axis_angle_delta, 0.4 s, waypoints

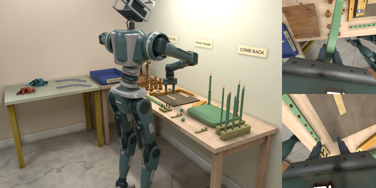R 411 1 108, -2 0 -100, 86 -51 -1, 50. L 453 485 345, 1 -1 -100, -56 -83 0, 19. Base. Camera -1103 -1348 765, 63 71 -31, 74 -67 -3

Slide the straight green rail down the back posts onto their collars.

right position: 0.0 0.0 0.1; rotation: 0.35 -0.20 -0.92 0.2
left position: 0.0 0.0 0.1; gripper: 0.0
base: 0.0 0.8 1.2
